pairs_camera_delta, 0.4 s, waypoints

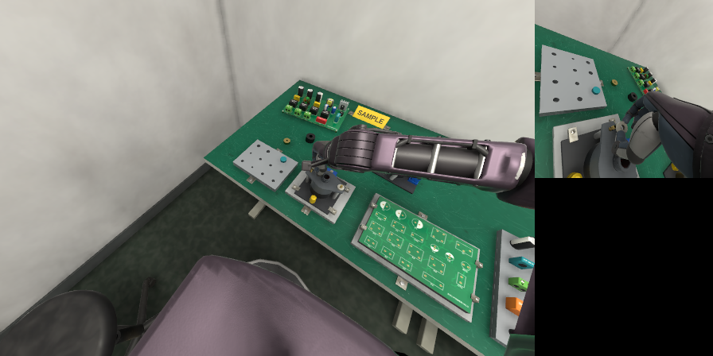R 136 -31 504, 0 54 84, -4 -84 54, 6, tips 14 25 90, 15 51 91, 5 36 58, -8 34 51, -18 33 46. Base. Camera 1252, 0 -54 -84

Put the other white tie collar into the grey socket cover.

position x=-4 y=+1 z=+2 rotation rx=-0.1 ry=-0.1 rz=+0.0 grip=-3 thumb thumb_x=+0 thumb_y=+1 thumb_z=-1 index index_x=+0 index_y=-2 index_z=-1 middle middle_x=+0 middle_y=+0 middle_z=+1 ring ring_x=+0 ring_y=+0 ring_z=+0 little little_x=+0 little_y=+0 little_z=+0 | base forward=+0 left=+0 turn_left=+0.0
